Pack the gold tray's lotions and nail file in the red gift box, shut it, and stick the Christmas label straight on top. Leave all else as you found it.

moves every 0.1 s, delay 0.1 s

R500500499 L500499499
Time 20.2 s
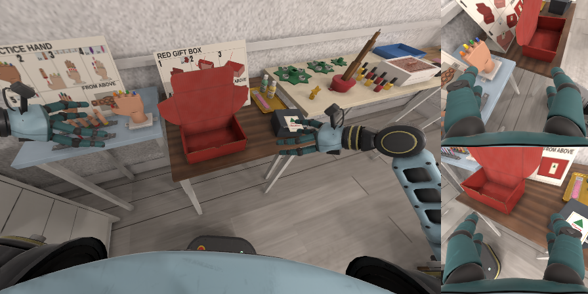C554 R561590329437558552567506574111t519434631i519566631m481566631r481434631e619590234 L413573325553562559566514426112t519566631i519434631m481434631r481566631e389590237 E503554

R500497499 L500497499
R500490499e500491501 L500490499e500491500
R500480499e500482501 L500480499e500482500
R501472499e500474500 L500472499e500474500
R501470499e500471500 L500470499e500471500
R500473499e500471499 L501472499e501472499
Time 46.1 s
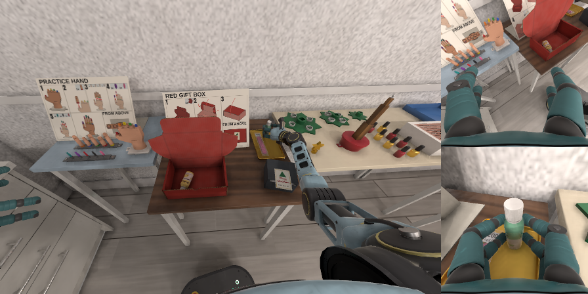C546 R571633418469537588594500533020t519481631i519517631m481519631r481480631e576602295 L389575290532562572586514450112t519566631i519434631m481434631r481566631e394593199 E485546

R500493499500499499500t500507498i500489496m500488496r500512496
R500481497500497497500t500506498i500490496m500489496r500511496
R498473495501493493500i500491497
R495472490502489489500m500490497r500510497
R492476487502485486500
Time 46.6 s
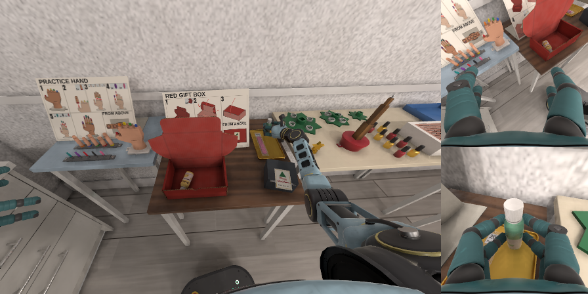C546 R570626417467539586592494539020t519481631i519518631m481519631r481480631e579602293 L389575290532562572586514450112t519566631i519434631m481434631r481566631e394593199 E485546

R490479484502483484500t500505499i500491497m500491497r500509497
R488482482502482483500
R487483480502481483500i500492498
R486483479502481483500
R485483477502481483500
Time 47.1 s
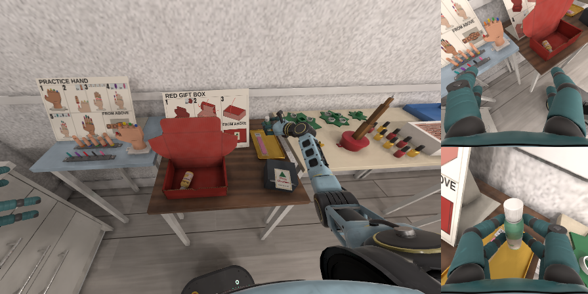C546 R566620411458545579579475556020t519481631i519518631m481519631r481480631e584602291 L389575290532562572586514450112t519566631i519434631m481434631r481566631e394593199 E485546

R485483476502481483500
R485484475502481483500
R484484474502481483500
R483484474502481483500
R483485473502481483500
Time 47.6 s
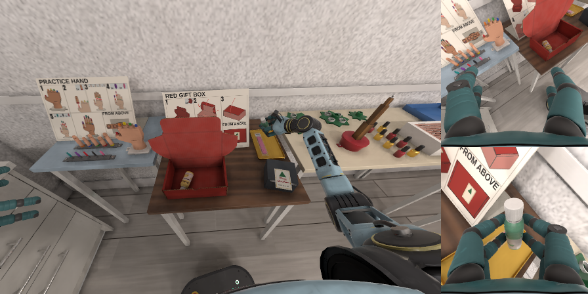C546 R560614401451554569554456572020t519481631i519518631m481519631r481480631e590600289 L389575290532562572586514450112t519566631i519434631m481434631r481566631e394593199 E485546

R483485472502481483500
R483484471502481483500
R483484470502481483500
R483485469502481483500
R483485469502481483500
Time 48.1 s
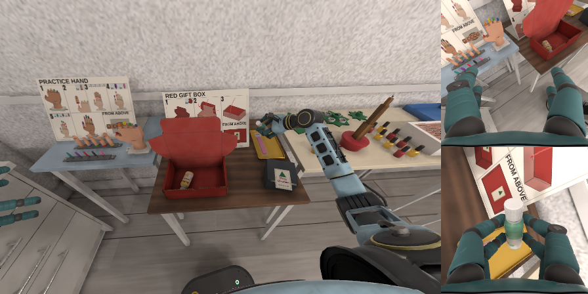C546 R552607389450565557519444581020t519481631i519518631m481519631r481480631e597597287 L389575290532562572586514450112t519566631i519434631m481434631r481566631e394593199 E485546

R482486468502481483500
R482486468502481484500
R482486467502480484500
R482486466502480484500
R482487466503480483500
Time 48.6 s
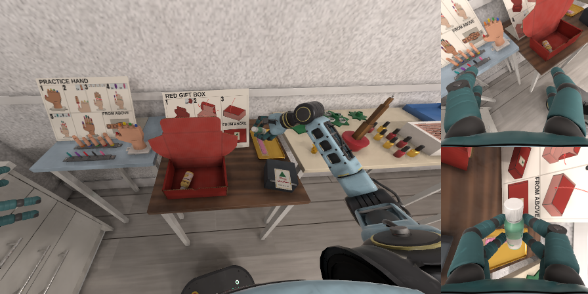C546 R545602376453575547484441579020t519481631i519518631m481519631r481480631e601593287 L389575290532562572586514450112t519566631i519434631m481434631r481566631e394593199 E485546

R482487466503481483500
R481489465503481483500
R480490464503481484500
R478491465503480484500
R477493465503480484500
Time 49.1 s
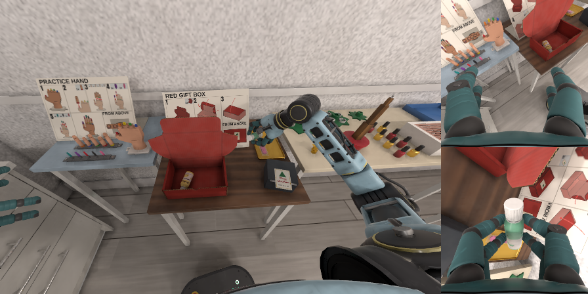C546 R538599363460582540454444569020t519481631i519518631m481519631r481480631e603589289 L389575290532562572586514450112t519566631i519434631m481434631r481566631e394593199 E485546

R474495466503480484500
R472497467503481484500
R469500469504481485500
R467502471504481485500
R465505475504480485500
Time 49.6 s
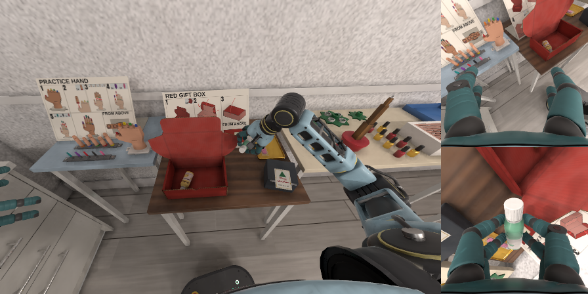C546 R527598350469589535426455550020t519481631i519518631m481519631r481480631e600587294 L389575290532562572586514450112t519566631i519434631m481434631r481566631e394593199 E485546

R463506480504481484500
R461508484504481484500
R460510488505481484500e464494525
R459512491505481484500e464490524
R460513493505481484500e463489522
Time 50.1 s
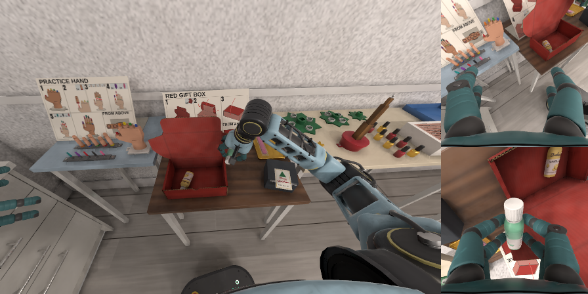C546 R512601343481592533408472526020t519481631i519518631m481519631r481480631e588587303 L389575290532562572586514450112t519566631i519434631m481434631r481566631e394593199 E485546

R462513494505482484500e461491519
R464514495504482484500e464487518
R467521496504483485500e468487515
R471532498504486487500
R475545498503489491500
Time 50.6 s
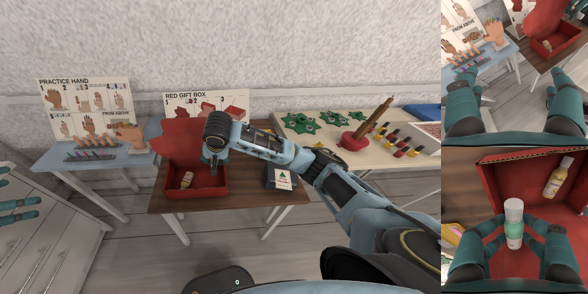C546 R496610342495593536400495499020t519481631i519518631m481519631r481480631e571581312 L389575290532562572586514450112t519566631i519434631m481434631r481566631e394593199 E485546

R480556498
R486558497501497498500
R491555497
R496546498
R499538499
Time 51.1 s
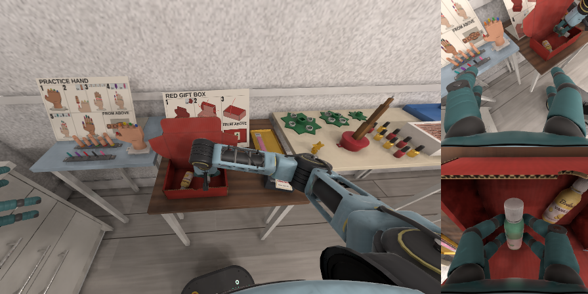C546 R489631341498593538400501493020t519481631i519518631m481519631r481480631e566588309 L389575290532562572586514450112t519566631i519434631m481434631r481566631e394593199 E485546

R500528499
R501516499
hold
hold
hold
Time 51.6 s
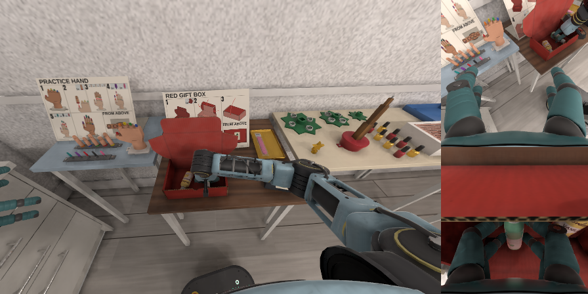C546 R489639341498593538400500493020t519481631i519518631m481519631r481480631e566590308 L389575290532562572586514450112t519566631i519434631m481434631r481566631e394593199 E485546

hold
R501498499t500502499i500496499m500496499r500504499
R501496499t500499500i500499500m500499500r500499500
R501488499t500498500i500502500m500502500r500498500
R502479499t500496500i500504500m500504500r500496500
R504463499497500499500t500490500i500512500m500511500r500490500
R510449499494500497500t500488500i500513500m500511500
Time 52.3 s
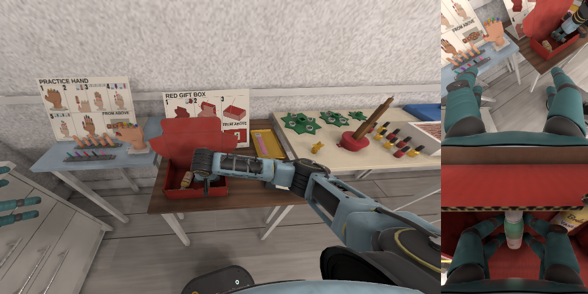C546 R489636341498593538400500493025t519478631i519520632m481521631r481477631e566589308 L389575290532562572586514450112t519566631i519434631m481434631r481566631e394593199 E485546

R523445499491500496500t500492500i500509500m500508500
R538448500488500494500t500497500e519471512
R553458502487500494500e535463511
R563468504487501494500e545461506
R568479508488501495500e549470498
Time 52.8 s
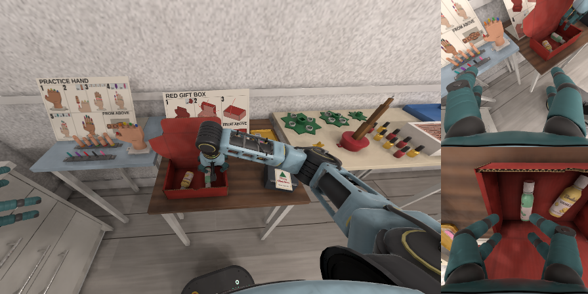C546 R502615341503597525400505492047t519468631i519531632m481531631r481469631e575577313 L389575290532561572586514450112t519566631i519434631m481434631r481566631e394593199 E485546

R571487511488501496500e549479490
R571495515489500496500
R570500520490500497500
R567507527491500498500
R562511535493501500500
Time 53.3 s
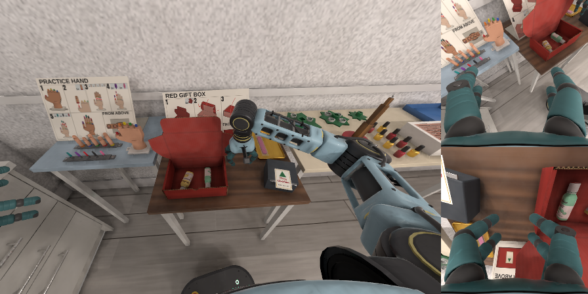C546 R529611347508599510401509492047t519468631i519532632m481532631r481468631e594570307 L389575290532561572586514450112t519566631i519434631m481434631r481566631e394593199 E485546

R555515542494501501500
R549518549496501502500
R543521553497501502500
R539524556498501503500
R535526556499501503500
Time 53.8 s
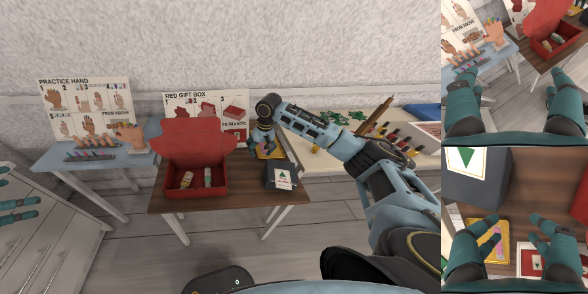C546 R549618365505600501400505492047t519468631i519532632m481532631r481468631e595570306 L389575290532562572586514450112t519566631i519434631m481434631r481566631e394593199 E485546

R532527554500501504500
R526524545
R519518534501500502500
R512511521
R507506511
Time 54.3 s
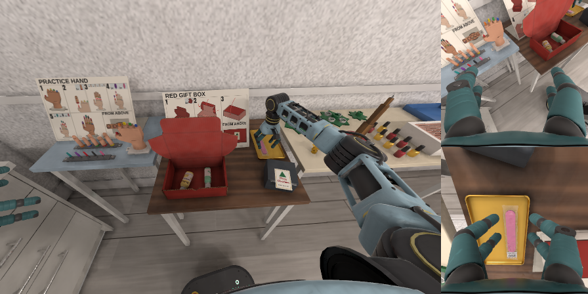C546 R560628384500600499400500493047t519468631i519532632m481532631r481468631e584570312 L389575290532562572586514450112t519566631i519434631m481434631r481566631e394593199 E485546

R503502504502500500500
hold
hold
hold
hold
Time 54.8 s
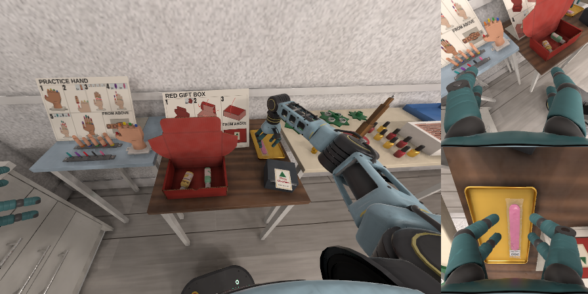C546 R561629386500600500400500493047t519468631i519532632m481532631r481468631e584570312 L389575290532562572586514450112t519566631i519434631m481434631r481566631e394593199 E485546

R502509503
R503519505
R502526506
R502527504500501500500
R501522501
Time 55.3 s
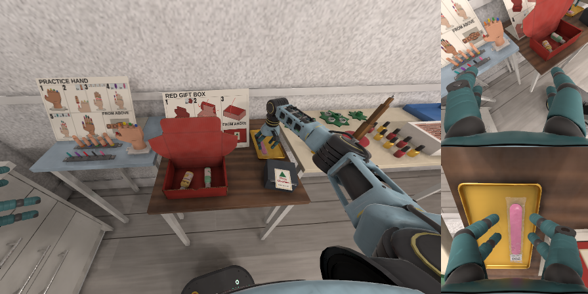C546 R562635387500600500400500493047t519468631i519532632m481532631r481468631e580571313 L389575290532562572586514450112t519566631i519434631m481434631r481566631e394593199 E485546

R501516499
hold
hold
R500501499
hold
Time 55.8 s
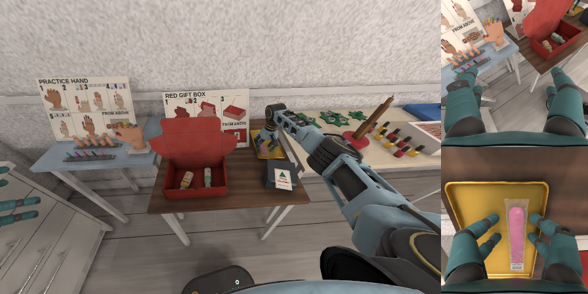C546 R562640388500600500400500494047t519468631i519532632m481532631r481468631e577573313 L389575290532562572586514450112t519566631i519434631m481434631r481566631e394593199 E485546

hold
hold
Ri500500499
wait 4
Rt500505500i500496500m500495500r500505500
hold
Rt500505500i500496501m500495500r500505500
Rt500505500i500496501m500494500r500505500
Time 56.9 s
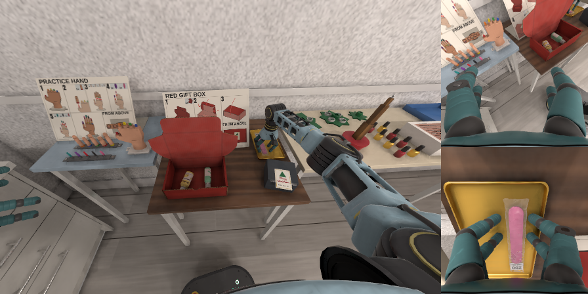C546 R562640388500600500400500494039t519473631i519528631m481528631r481472631e577573313 L389575290532562572586514450112t519566631i519434631m481434631r481566631e394593199 E485546

Rt500505500i500495500m500494500r500505500
Rt500505500i500494500m500494500r500505500
Rt500501500i500497500m500499500r500501500
Rt500503499i500494498m500494498r500505498
Rt500504499i500492498m500491498r500508498
hold
Rt500505499i500494498m500493498r500507498
R501499499
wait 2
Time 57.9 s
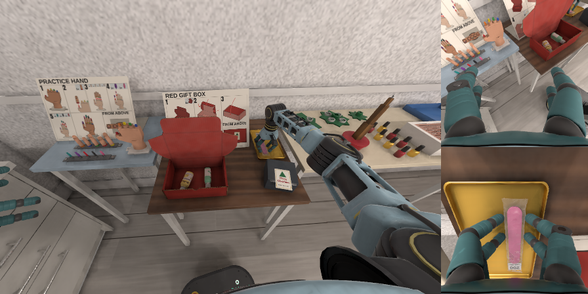C546 R562640388500600500400500494032t519476631i519525631m481524631r481476631e577573313 L389575290532562572586514450112t519566631i519434631m481434631r481566631e394593199 E485546

hold
R500494499
R500487498500499500500
R502476495500497500500
R504466489499494500500
R506460477498488500500
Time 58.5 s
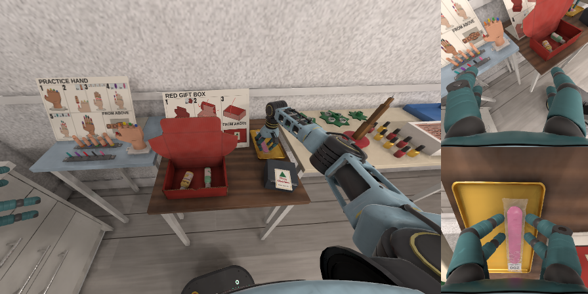C546 R562634387500600500400500491032t519477631i519525631m481524631r481476631e581572312 L389575290532562572586514450112t519566631i519434631m481434631r481566631e394593199 E485546

R508458465496482500500
R508461454495477499500
R506465448495475499500
R501473443495475499500
R495480440494475500500
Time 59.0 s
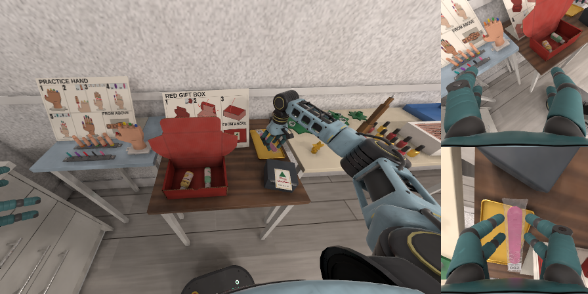C546 R564619370502600497407501463032t519477631i519525631m481524631r481476631e599569304 L389575290532562572586514450112t519566631i519434631m481434631r481566631e394593199 E485546

R488488438494475500500
R482493438495475500500e523493481
R476498440495474500500
R470499443495474501500
R462499449496474501500
